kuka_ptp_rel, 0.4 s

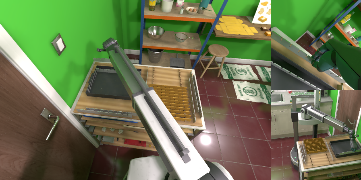R joints -36 90 292 -22 -60 38, 782 479 999, 0 -2 -100, 100 7 0, 0, tips 15 41 122, 24 53 121, 7 54 123, -8 28 65, -17 31 57. Torso joints 698. Base. Head 10 53. Camera 27 186 1669, 59 11 -80, 18 -98 0

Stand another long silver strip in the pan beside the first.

PTP_REL {A1 -2.24, A2 -0.21, A3 -61.6, A4 -3.17, A5 -2.13, A6 3.05}
GRIP(0.1)
